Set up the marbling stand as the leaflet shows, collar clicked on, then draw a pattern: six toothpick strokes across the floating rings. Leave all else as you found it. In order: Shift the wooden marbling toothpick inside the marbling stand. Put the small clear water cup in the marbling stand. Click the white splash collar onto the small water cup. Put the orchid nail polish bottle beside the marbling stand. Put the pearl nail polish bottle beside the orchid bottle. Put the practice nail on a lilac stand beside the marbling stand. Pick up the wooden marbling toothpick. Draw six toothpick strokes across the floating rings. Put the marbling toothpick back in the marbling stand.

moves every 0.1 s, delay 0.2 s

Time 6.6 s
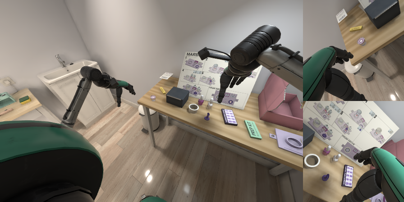C540 R568568339500600500555500584096t515488623i521606624m504606625r487607622l472604602e594550249 L457583363500600501445501417096t515512623i521394624m504394625r487393622l472396602e406583285 E535531

hold
E490501
E465502
E431504
E400506
E382508
E382508
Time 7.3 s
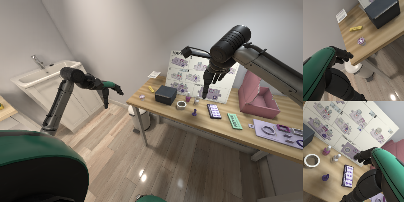C542 R543567350500600500536500593096t515488623i521606624m504606625r487607622l472604602e588550268 L430582351500600501464501407096t515512623i521394624m504394625r487393622l472396602e397582263 E522531

E401507
E435504
hold
hold
hold
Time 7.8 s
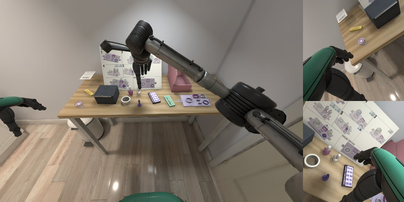C545 R485566356500600500490500600096t515488623i521606624m504606625r487607622l472604602e562549302 L383581306500600501509501400096t515512623i521394624m504394625r487393622l472396602e393581212 E495533

hold
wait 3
Rt515509502i501506498m500502500
Rt545536498i502518491m500514497r499507498l499501499
Rt559565481i504527484m500523494r498516493l497504498
Rt539585461i504530477m500534485r496530483l493511492
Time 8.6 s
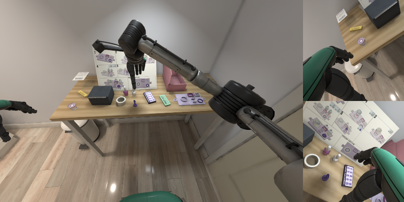C545 R483566355500600500489500599096t525493625i522609623m504608625r487607622l472604602e561549303 L382581304500600500510501401096t515512623i521394624m504394625r487393622l472396602e393581211 E494533

Rt500580454i503519484m501528484l490519483
Rt479552469m501521484r497519484l492513488
Rt481522487i501501498r499508492
Rt491504500i497491509m500498501l498500499
Rt496489509i491464524m499464521r500481514l500494505
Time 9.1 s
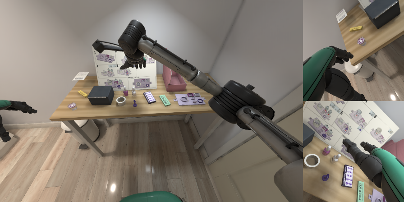C545 R483566355500600500489500599032t563599576i526641600m505651605r483641601l462620589e561549303 L382581304500600500510501401096t515512623i521394624m504394625r487393622l472396602e393581211 E494533

Rt491474513i490433526m499414511r503435519l504462516
Rt480462508i495423514m501406474r506405488l513429500
Rt469456496i499449501m503436454r507425452l515430468
Ri501480497m502478465r503465454l506461458
Rt485484496i500496499l505491472
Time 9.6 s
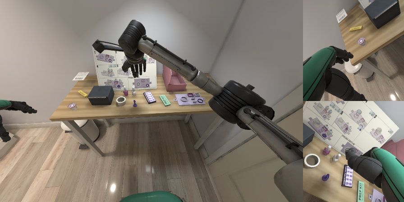C545 R483566355500600500489500599000t542570588i516563628m505554601r488556605l473561599e561549303 L382581304500600500510501401096t515512623i521394624m504394625r487393622l472396602e393581211 E494533

Rt494495497i501497499m500499493r500499493l503500490
R501500500t498497497m500500495r500501495l501500496
R509503502t498498498i500497499
R520507506t499499499
R533513510t499500500
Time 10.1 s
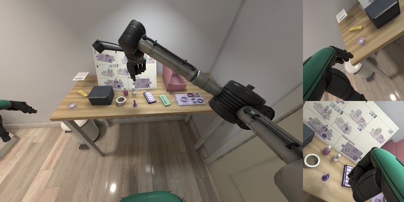C545 R483566356500600500489500599000t523544581i518547624m506544575r490540567l477539560e562549303 L382581304500600500510500401096t515512623i521394624m504394625r487393622l472396602e393581211 E494533

R542517513t499500500
R546522514501501500500
R546524515502503500500
R545525515505506500500e535510485
R545524516507508500500e534509484
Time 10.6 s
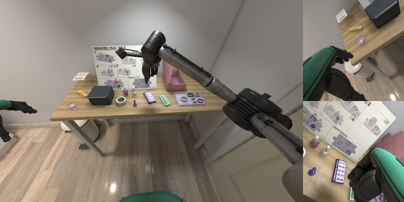C545 R502575362500600501490499600000t521544581i517547624m506544574r490541566l477539560e578555298 L382581304500600500510501401096t515512623i521394624m504394625r487393622l472396602e393581211 E494533

R545524516508509500500e531509483
R545525516508510500500
R545523517508510500500
R546523518507510500500
R546522518508509499500
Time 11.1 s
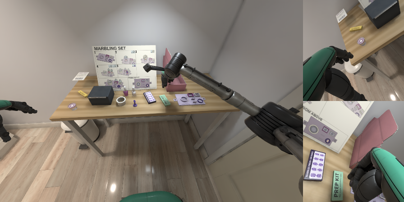C545 R525588371501599513505487599000t521544581i517547624m506544574r490541566l477539560e593560290 L382581304500600500510501401096t515512623i521394624m504394625r487393622l472396602e393581211 E494533

R546521518508509499500
R546519519505506499500e516500488
R547518520503503499500e515497490
R546518519e512497491
R543519518e509499492
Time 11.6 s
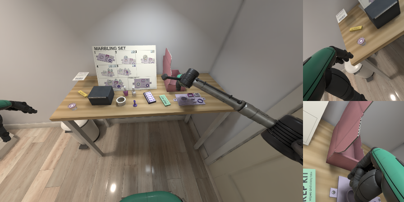C545 R549599381505597524518476595000t521544581i517547624m506544574r490541566l477539560e602562283 L382581304500600500510500401096t515512623i521394624m504394625r487393622l472396602e393581211 E494533

R530519513
R514520506
R503513501
hold
hold
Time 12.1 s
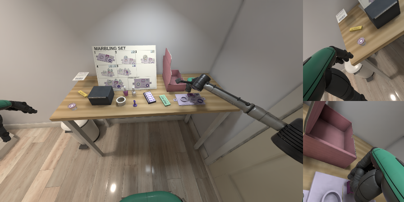C545 R564609388505597524518475595000t521544581i517547624m506544574r490541566l477539560e604563281 L382581304500600500510500401096t515512623i521394624m504394625r487393622l472396602e393581211 E494533

hold
R501504501
R501509503
R501510503
R501508501
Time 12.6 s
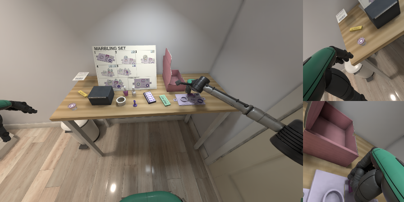C545 R565611388505597524518475595000t521544581i517547624m506544574r490541566l477539560e603563281 L382581304500600500510501401096t515512623i521394624m504394625r487393622l472396602e393581211 E494533

R501507500
R500506500
R500504500
hold
hold
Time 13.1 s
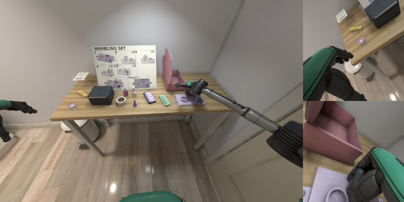C545 R565614389505597524518475595000t521544581i517547624m506544574r490541566l477539560e603565281 L382581304500600500510501401096t515512623i521394624m504394625r487393622l472396602e393581211 E494533

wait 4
R500500500
R500501500
R500502499
R500502498
R500501497
R501501495
R501501494
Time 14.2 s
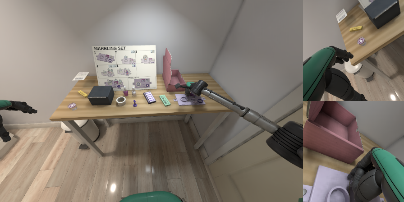C545 R565615388505597525518475595000t521544581i517547624m506544574r490541566l477539560e603565280 L382581304500600500510500401096t515512623i521394624m504394625r487393622l472396602e393581211 E494533

R501501494
R501501493
R501501493
R501501493
R501501493i500501500
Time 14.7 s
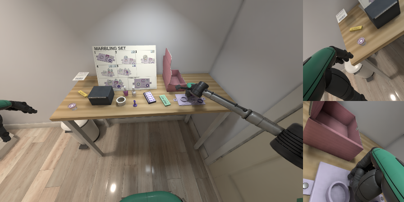C545 R565615385505597525518475595000t521544581i517548624m506544574r490541566l477539560e605565278 L382581304500600500510501401096t515512623i521394624m504394625r487393622l472396602e393581211 E494533

R501501493
Ri500502501
hold
Ri499503501
hold
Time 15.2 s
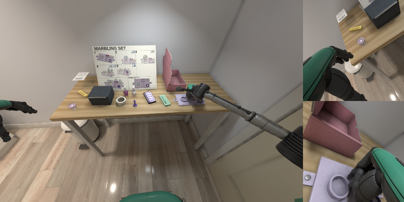C545 R565615383505597525518475595000t521544581i518547624m506544574r490541566l477539560e607565277 L382581304500600501510501401096t515512623i521394624m504394625r487393622l472396602e393581211 E494533

R500499500
R500494499
R500490497
R500490489i500499500
R500494480 L500499499
R500498475i500499500
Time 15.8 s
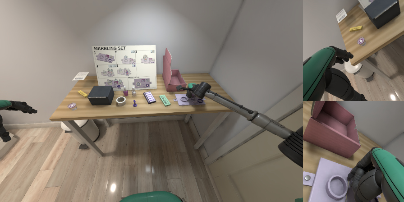C545 R565612381505597525518475595000t521544581i517549625m506544574r490541566l477539560e608564275 L382581304500600500510500401096t515512623i521394624m504394625r487393622l472396602e393581211 E494533

R500500476i500499500
R500504484
R500507492
hold
hold
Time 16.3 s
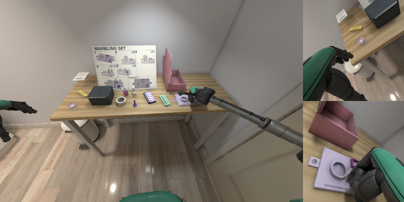C545 R565613371505597525518475595000t521544581i517548624m506544574r490541566l477539560e613563270 L382581304500600501510501401096t515512623i521394624m504394625r487393622l472396602e393581211 E494533

hold
R500500500
hold
R499501500
R499502500
R500502499
hold
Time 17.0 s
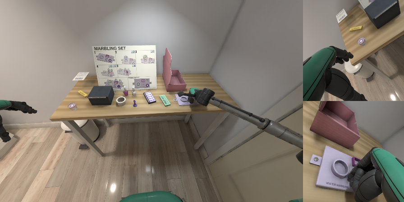C545 R565614371505597524518475595000t521544581i517548624m506544574r490541566l477539560e613563270 L382581304500600500510500401096t515512623i521394624m504394625r487393622l472396602e393581211 E494533

R500501499
R500501499
R500501497
R500502495
R500501494
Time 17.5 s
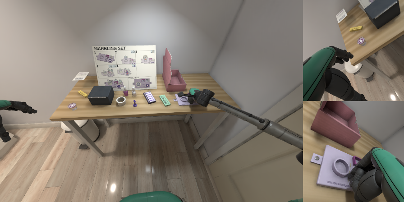C545 R565615370505597525518475595000t521544581i517548625m506544574r490541566l477539560e613563270 L382581304500600500510501401096t515512623i521394624m504394625r487393622l472396602e393581211 E494533

R500501494
R500501494
R500501494i500498499
R500500494
R499500494i500497499
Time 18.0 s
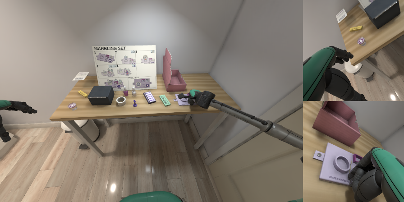C545 R565615367505597525518475595000t521544581i517548625m506544574r490541566l477539560e615563268 L382581304500600500510500401096t515512623i521394624m504394625r487393622l472396602e393581211 E494533

R499500495i500499500
R500500497
Ri500501500
hold
hold
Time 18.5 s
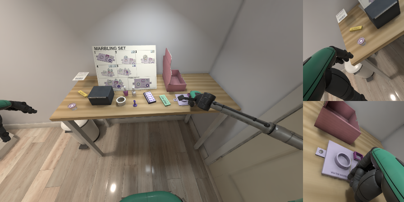C545 R565615365505597525518475595000t521544581i517546624m506544574r490541566l477539560e615562267 L382581304500600500510501401096t515512623i521394624m504394625r487393622l472396602e393581211 E494533

R501493501
R501488504498500501500i500502501
R502489514495498503500
R503494523492496505500
R504497528491496506500i499502500
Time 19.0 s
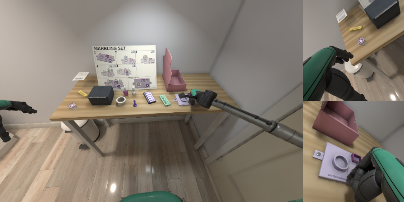C545 R565612368503598521518478596000t521544581i518546624m506544574r490541566l477539560e615561269 L382581304500600501510501401096t515512623i521394624m504394625r487393622l472396602e393581211 E494533

R503497529490496506500
R503497529490495506500
R502497527492495506500i500502501
R502501518495497504500i500502501
R502506509497499502500
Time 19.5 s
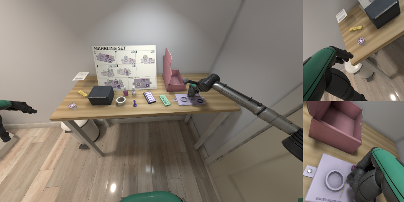C545 R566611382492600504511497599000t521544581i518546624m506544574r490541566l477539560e606561279 L382581304500600500510501401096t515512623i521394624m504394625r487393622l472396602e393581211 E494533

R501508503
R501508500
hold
R500502500
hold
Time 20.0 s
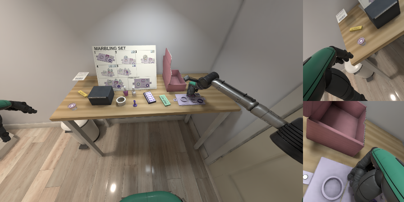C545 R567614384490600501510500599000t521544581i518548624m506544574r490541566l477539560e604562281 L382581304500600500510500401096t515512623i521394624m504394625r487393622l472396602e393581211 E494533

R500500500
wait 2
R500501499
R500502499
hold
R500501500
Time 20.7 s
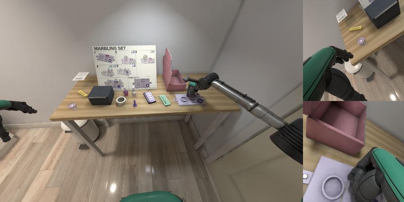C545 R567615384490600501510500599000t521544581i518548624m506544574r490541566l477539560e604562281 L382581304500600500510500401096t515512623i521394624m504394625r487393622l472396602e393581211 E494533

R500502499
R500502498i499501500
R500502496
R500501495
R500500494
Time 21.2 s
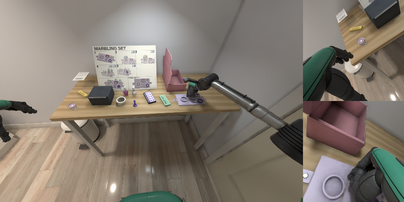C545 R567615383490600501510500599000t521544581i517546624m506544574r490541566l477539560e604562281 L382581304500600500510501401096t515512623i521394624m504394625r487393622l472396602e393581211 E494533

R500500493
R500500493i499503501
R500500494
R500500494i499503501
R500500494i499502501
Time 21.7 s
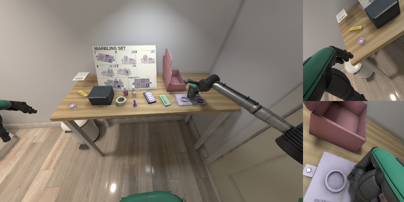C545 R567615380490600501510500599000t521544581i517548624m506544574r490541566l477539560e607562278 L382581304500600500510501401096t515512623i521394624m504394625r487393622l472396602e393581211 E494533

R500500494
R500500495
R500500495
hold
hold
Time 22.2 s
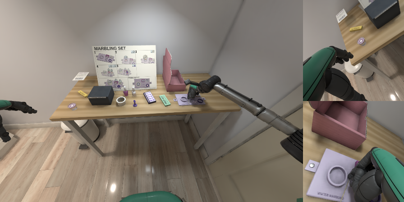C545 R566615377490600501510500599000t521544581i517548625m506544574r490541566l477539560e608562277 L382581304500600500510500401096t515512623i521394624m504394625r487393622l472396602e393581211 E494533

hold
hold
R500494500
R500487500i500501500
R501478496
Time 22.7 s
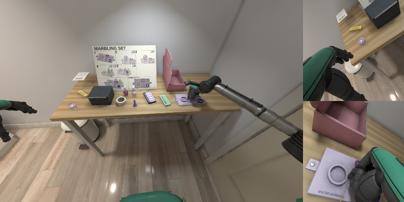C545 R567615377490600501510500599000t521544581i517548625m506544574r490541566l477539560e609562276 L382581304500600500510500401096t515512623i521394624m504394625r487393622l472396602e393581211 E494533

R501473490
R501473487i500502501
R501477488i500502501
R500487493
R500495497
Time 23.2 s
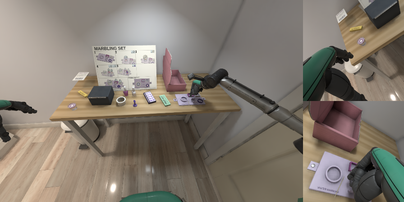C545 R567603373490600501510500599000t521544581i518547624m506544574r490541566l477539560e613558274 L382581304500600501510501401096t515512623i521394624m504394625r487393622l472396602e393581211 E494533

hold
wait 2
Rt500501507i499509502
Rt498492529i497527504
Rt495468542i497544502l501500500
Rt495449533i499544499
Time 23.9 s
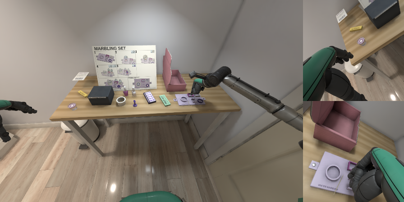C545 R567601372490600501510500599000t521544592i517556627m506544574r490541566l477539560e613557273 L382581304500600500510501401096t515512623i521394624m504394625r487393622l472396602e393581211 E494533

Rt497455514i500535495
Rt499473499
hold
hold
hold
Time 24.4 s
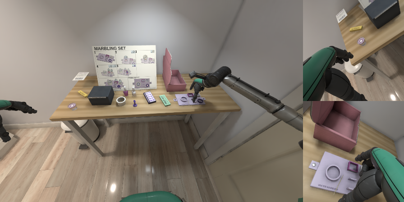C545 R567601372490600501510500599070t516489623i515605624m506544574r490541566l478539560e613557273 L382581304500600500510501401096t515512623i521394624m504394625r487393622l472396602e393581211 E494533

R500500500500496500500t500508501i500497501
R500500500500491499500t500514502i500491502
R500500499501486499500t500514499i500489501
R499501498501483499500t500512493i500488499
R499501497501482499500t500511487i500489493
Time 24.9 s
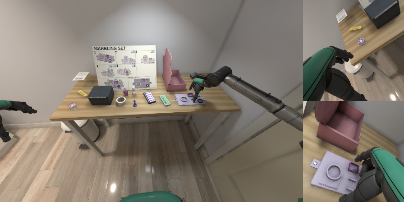C545 R567602372491600500499500600054t515501624i515596626m506544574r490541566l478539560e614557273 L382581304500600500510500401096t515512623i521394624m504394625r487393622l472396602e393581211 E494533

R499501497500482499500t500511485i500487485
R499501498501481499500t501510489i501489485
R499502498501481499500t501512494i501490490
R499502497501481499500t501511497i501490496
R499501497501482499500t501511499i501491499
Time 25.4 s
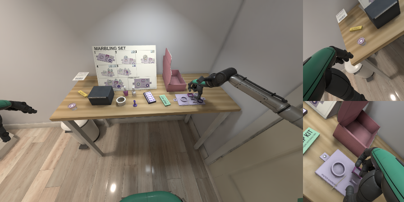C545 R566602371494600499466499594026t517519607i516576609m506544574r490541566l478539560e615556272 L382581304500600500510501401096t515512623i521394624m504394625r487393622l472396602e393581211 E494533

R498501497501481499500i502489500
R498501496501481499500i501495500e498499504
R499501497501481500500t500503500i500495500e497499505
R500500497501482500500t500499500i500497499
R499500497501481500500t500503497i502489495m500500498r500500498l501501498
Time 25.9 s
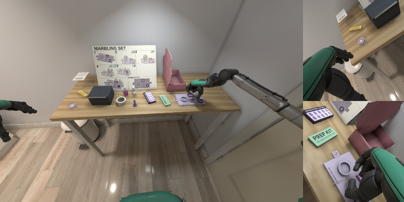C545 R566603369496600499437498577008t517531606i518564608m506544574r490541566l478539560e614556273 L382581304500600500510500401096t515512623i521394624m504394625r487393622l472396602e393581211 E494533

R498501496501481499500t501500500i500498500m501500500r500499500l501501500
R498502497501481499500t500503499i500498500m501500500
R499501497501482499500t501510496i501493497m500500498r500500498l500500499
R499501498501481500500t500500501i500500501m499500501r500501500l500500501
R500502498501481500500t499498502i499504502
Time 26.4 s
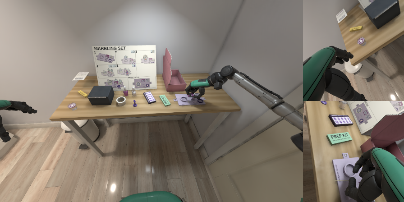C545 R565604367497600499415498552000t518535604i519556606m507544573r490540565l479539559e610558277 L382581304500600500510501401096t515512623i521394624m504394625r487393622l472396602e393581211 E494533

R499503498501481500500t499496503r500500502l500500501
R499504499501482500500
R500505499501484500500
R500509499501486500500
R500515500501491499500
